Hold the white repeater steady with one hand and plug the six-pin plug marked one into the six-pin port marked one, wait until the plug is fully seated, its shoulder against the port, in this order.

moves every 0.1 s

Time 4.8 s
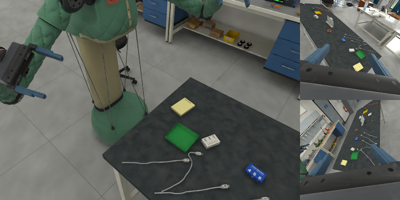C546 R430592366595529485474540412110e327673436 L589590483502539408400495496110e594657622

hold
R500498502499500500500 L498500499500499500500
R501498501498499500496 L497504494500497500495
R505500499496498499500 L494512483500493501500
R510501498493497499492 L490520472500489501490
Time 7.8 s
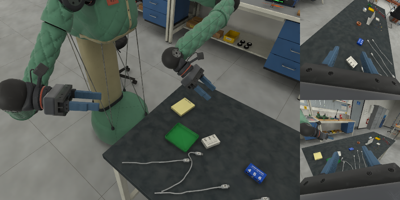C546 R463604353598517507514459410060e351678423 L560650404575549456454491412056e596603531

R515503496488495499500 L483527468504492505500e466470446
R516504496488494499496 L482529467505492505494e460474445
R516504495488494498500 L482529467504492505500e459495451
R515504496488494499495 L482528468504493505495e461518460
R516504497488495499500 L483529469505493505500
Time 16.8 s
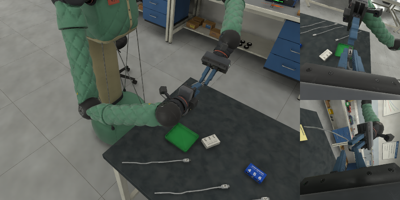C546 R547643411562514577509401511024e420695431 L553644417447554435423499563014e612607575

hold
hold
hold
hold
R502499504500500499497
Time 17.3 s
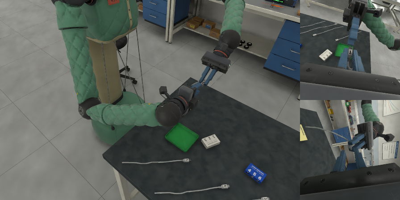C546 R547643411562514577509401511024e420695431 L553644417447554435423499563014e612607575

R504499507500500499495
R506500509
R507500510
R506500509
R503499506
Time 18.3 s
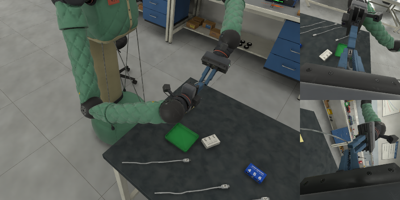C546 R551644415563513577508401510004e422696433 L553644417447554435423499563014e612607575

hold
hold
hold
hold
hold
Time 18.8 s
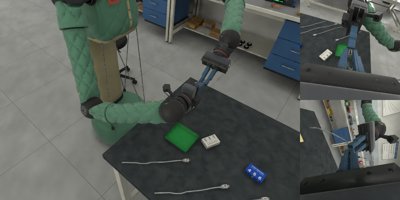C546 R551644415562513577508401510004e422696433 L553644417447554435423500563014e612607575

R499498500
hold
hold
R500499500500500500500
hold
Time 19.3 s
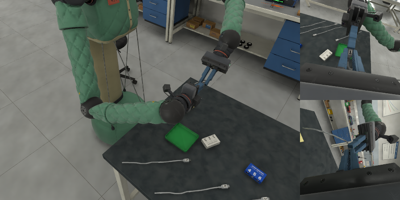C546 R551644415562513577509401510004e422696433 L553644417447554435422500563014e612607575

hold
hold
L498498502500500500514
hold
hold
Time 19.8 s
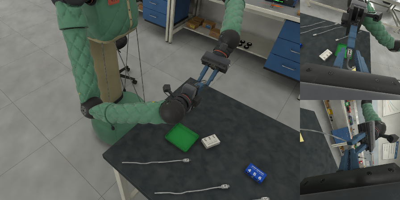C546 R551644415562513577509401510004e423696433 L552644417447554435422500563028e612607575

R499498501 L500499501
R499498501503500504500e506499500
R499499501511502514500
R500499501519504524500
R499498501526506532500
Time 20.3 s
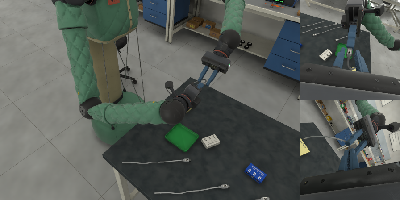C546 R551644414562513577534407489004e422695431 L553644417447554435422499563028e612607575

R499498501530506536500e497495491 L499498501501500499500
R499498501532507539500 Le499499494
R500498501532507539500
R499499502531506538500
R499499501531506538500e496492489 L499499501501500499500
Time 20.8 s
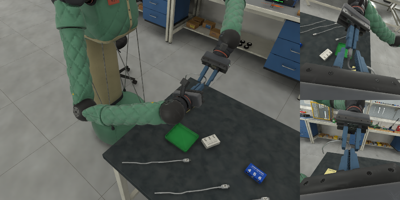C546 R551644415562513577577473443004e416692426 L553644417447555436422499563028e613605575

R500498501531507538500
R500498501531507539500
R499498501531506539500e496490488
R499498501531507538500 L500498502501500500500
R500499502531507538500
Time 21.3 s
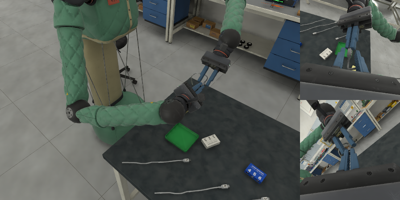C546 R551644415563513577555563445004e410687420 L553644417448557437422499563028e613604574

R499498501531507538500 L500498501500500499500
R499498501531506539500e496488486
R499498501529506536500
R500498501524505529500 L499499502501500500500
R500498501517504521500
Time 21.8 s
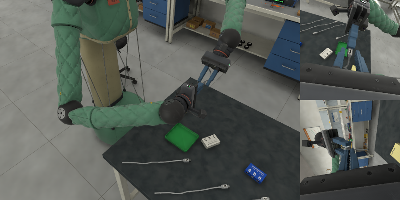C546 R551644415563513577497599487004e405681412 L552644417448558437422499563028e613603574

R500499501508502510500
hold
hold
hold
hold
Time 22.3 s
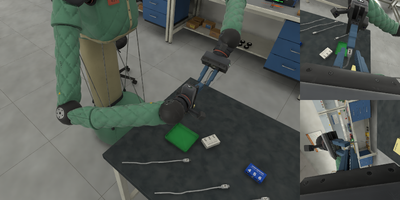C546 R551644414563513577492599490004e404680411 L553644417448558437422499563028e613603574

hold
R500498502 L500498502
hold
hold
hold
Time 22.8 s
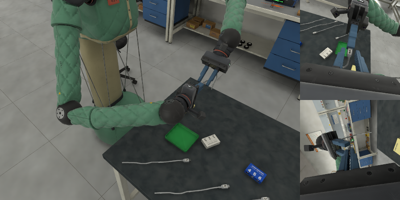C546 R551644415563513577492599490004e404680411 L553644417448558437422499563028e613603574

hold
hold
hold
hold
L500499502500500500473
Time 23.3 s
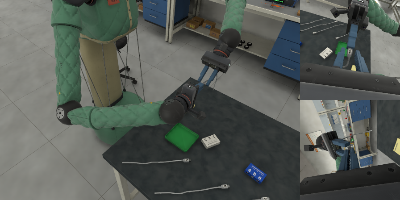C546 R551644415563513577492599490004e404680411 L553644417448558437422499563028e613603574

hold
hold
hold
R500498502500500500515
R500498502500500500511
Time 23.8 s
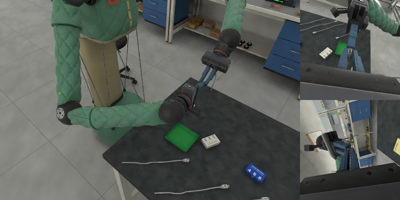C546 R551644415563513577492599490005e404680411 L553644417448558437422499563014e613603574

hold
hold
hold
hold
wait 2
R497498499 L500498502
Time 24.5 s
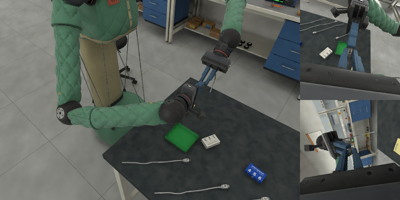C546 R551644415563513577492599490015e404680411 L553644417448558437422499563014e613603574

R494498495 L501498503
R489497488499500500500 L502499504
R485497482498500500503 L503500506500499500500
R487501481495499498500 L504501506500498499500
R492506483491498496508 L505503504500496499500
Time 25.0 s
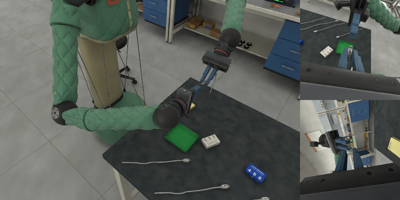C546 R545644407562515577493599487018e400677409 L554645419449558436421499562014e613603576

R498510487487498495500e509496497 L504507499500493500500
R502513490484498495504e511496497 L504511494501490500500
R504515491483498494500 L503513491502487500500
R504515491483497494504 L502515491502486499500
R503515491483497494500 L502515491502486499500
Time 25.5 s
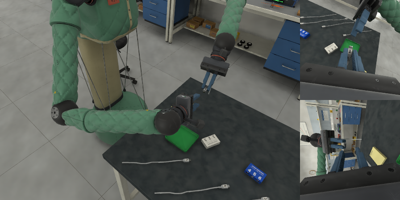C546 R546652400561529573505591459031e401675407 L556652415463560429411498545014e613596573

R503514491483498494504 L503514491502486499500
R504514491483498494500 L503514491502486500500e496501483
R504514490483498494505 L503515491501486500500
R504514490483498494500 L503515492501486500500
R504514491483498494504 L502516492502486499500
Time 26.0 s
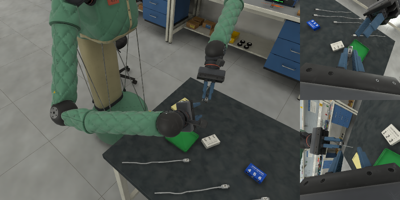C546 R548661394563544564517573434040e401673405 L558660409482562424402497521014e612599567

R504515490483498494500 L503515492502485499500e492530485
R504514490484498494504 L504515492501485500500e491528484
R504513490484497494500 L505515493501486500500
R504514490483497494505 L505515494501486499500
R504514490483498494500 L505515495502486499500
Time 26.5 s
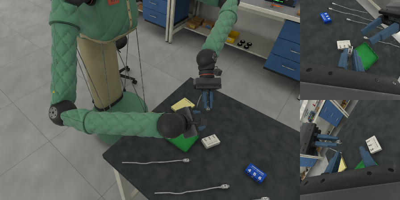C546 R551670388565555552528546416053e401672404 L561670404503565424400498494014e608614561

R505514490483498494504 L504515494502486499500
R505513490484498494500 L504515494501486499500
R504513489484498494504e505505504 L505515495501486500500e488519481
R504513490484498494500 L505516496502487500500e488515481
R505514491484498494500 L504517496502488499500e488516482
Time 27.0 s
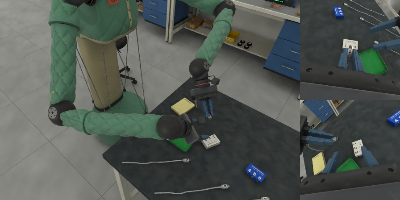C546 R553678381570561537535515408061e399673405 L564679401522567430405499469014e602624554

R508517494487499495500 L502519496501492499500e488517485
R510522499492499497500 L502520498500496500500e491515491
R512525503495499498500 L502519499500498500500
R511525505 L501517500
R508517504 L500510500
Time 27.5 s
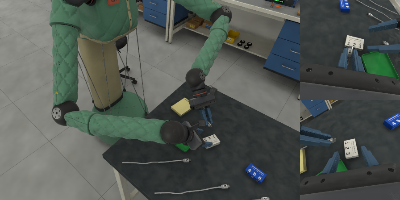C546 R559691380573561530538500407061e401677409 L565690399529568433408500461014e598632550

R504508504 L500503501
R501501502 L499499501
hold
R500498501
hold
hold
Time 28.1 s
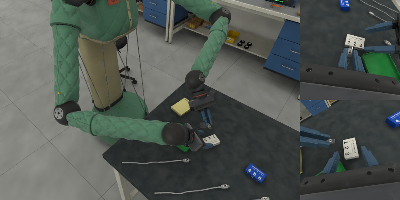C546 R560694381573561530538500407061e402678410 L565691398529568433408500461014e598632550

hold
R501501502 L501502501
R503505503 L501506500499500500500
R505509503500501501500 L502510499
R507512504500501501495 L502513499499501500500
R506511504 L503513499e495507496
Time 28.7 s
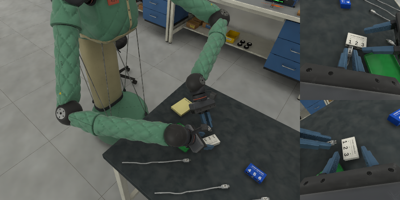C546 R562698382573562529537500407061e404679411 L566696398528568432408500461014e597635550

R503510503500500500494 L502512499499501500500e495506495
R501506501 L502509499e495507495
R500503501 L501508500499500500500e495507496
L500504500
hold
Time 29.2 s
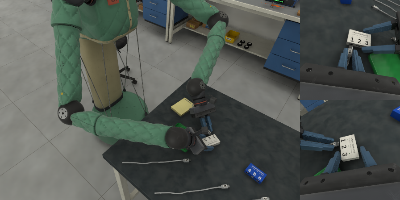C546 R563702382573562529537500407055e405680412 L567702396528567431408499462014e596638550

R500499502
R500499502500500500460
R500498501500500500460
R499498501500500500460
R499498501500500500490
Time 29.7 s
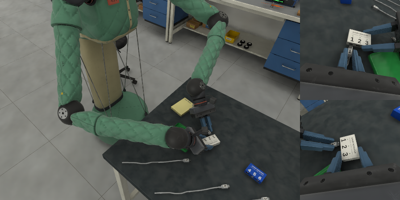C546 R563702382573562530537501407044e405680412 L567702396528567431408499462014e595638550

R500498501500500500490
R500498501500500500490
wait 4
L501498501
L502497499
hold
L500498499
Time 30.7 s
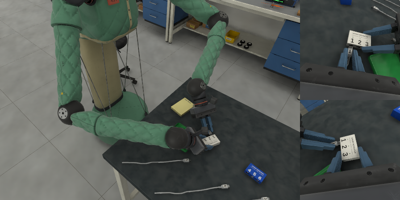C546 R563702382573562530537501407044e405680412 L567701396528567431408499462014e595638550

L501499499499500499500
L501498499
L501498499
R500498502 L501498499
hold
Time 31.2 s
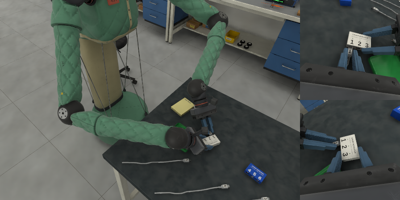C546 R563702382573562529537501407044e405680412 L568701395528566430408500462014e595638549

L500498500
R499498502500499500500
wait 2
R499498503500499500500 L501498499
R499498504500498500500 L502499498
L502499497
R499498505501497500500 L502499496
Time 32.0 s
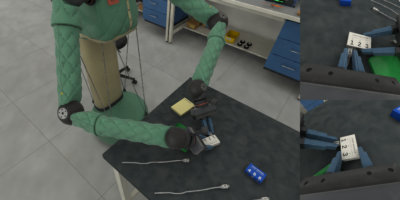C546 R563702382573562529537500407044e405680412 L568701394528566431408499462014e595638548

R499498506 L503499496
L503499496
R499498507501496500500 L503499496498500499500
L502499496
R498498508
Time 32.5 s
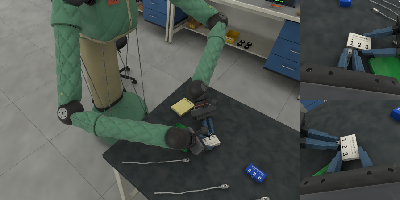C546 R563702382573562529537500407044e405680412 L568701393529566430408500462014e594638548

L502499496499500500500
hold
hold
R500498508502495500500
R500498508502494501500
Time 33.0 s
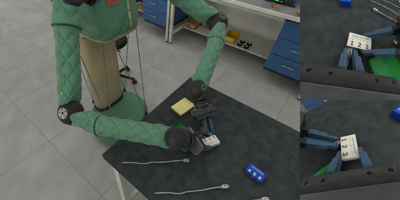C546 R563702382573562530538500407044e405680412 L568702393528566430408499462014e594638548

hold
hold
R499498508502496500500 L502498496
hold
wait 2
R499499508 L502499496
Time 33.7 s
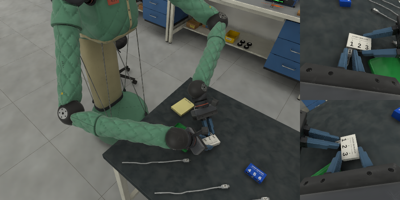C546 R563702382572562531539500408044e405680411 L568701393528566430408499462014e594638548

R499499508502495500500
L503499496
hold
hold
R500499506501498500500 L502498498
R500498504501499500500 L501498500
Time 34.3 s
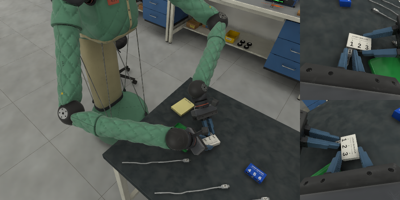C546 R563702382572562531540500408045e406680411 L569701393528566430408499462014e594638548

R500499503500500500500 L500498501500500500500
R501499501500501500500 L500498502
R500498500500501500500 L499497502
R500498500
hold
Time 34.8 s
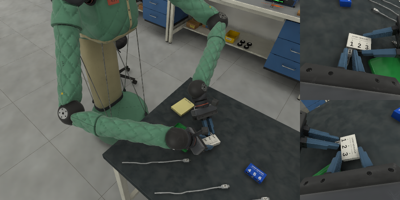C546 R563702382573562531539500408044e406680412 L569701393529566431408500462014e594638548

hold
L499498502
R500499501
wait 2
L500498501500500500514
L500498501500500500510
hold
L500498502
